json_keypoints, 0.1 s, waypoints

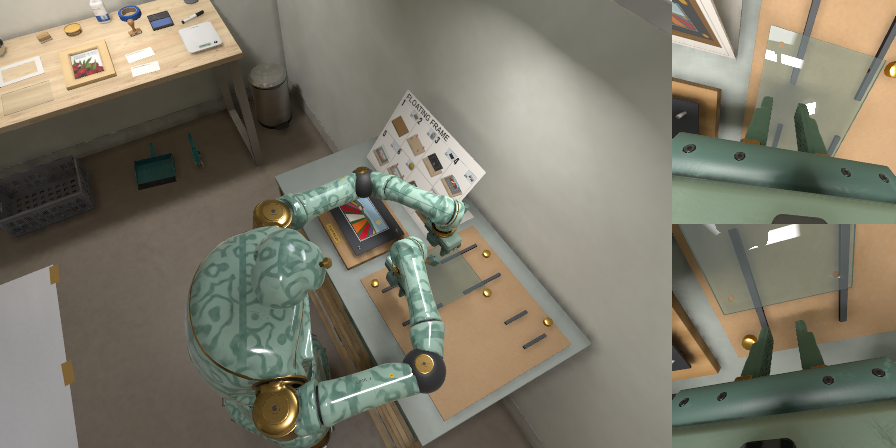R 436 83 74, -2 0 -100, 35 -94 0, 28. L 583 186 97, 11 3 -99, 36 -93 1, 28. Base. Camera 213 -399 1201, 5 54 -84, 99 -13 -2
{"right": {"points": [437.5, 82.9, 194.4, 427.1, 105.3, 74.5, 444.0, 60.1, 74.3]}, "left": {"points": [569.9, 182.4, 216.1, 591.6, 163.8, 97.1, 574.2, 208.2, 96.6]}, "base": [0.0, 0.0, 0.000]}

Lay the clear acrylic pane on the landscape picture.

{"right": {"points": [442.2, 80.3, 178.9, 431.9, 102.8, 59.0, 448.4, 57.4, 58.8]}, "left": {"points": [680.4, 169.4, 183.4, 702.5, 151.4, 64.4, 685.9, 196.1, 64.1]}, "base": [-0.1, 0.2, -0.001]}
